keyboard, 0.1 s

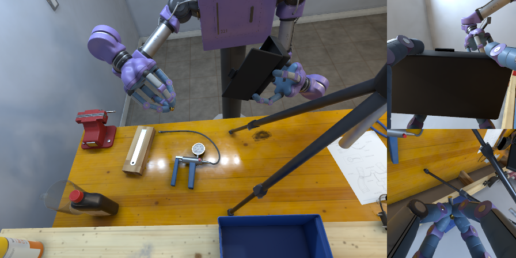R -154 530 444, 64 60 -48, 44 -80 -40, 9, tips 0 -11 177, 11 1 177, 2 17 178, -15 -2 178. L 161 543 559, -85 -52 -12, -46 60 66, 142, tips 0 83 180, 78 10 180, -4 -79 180, -81 -8 179. Camera 895, -11 84 54, 99 14 0

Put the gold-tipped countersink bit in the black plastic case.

R> d13 r11 w17 k4 q6 x9 L> x14
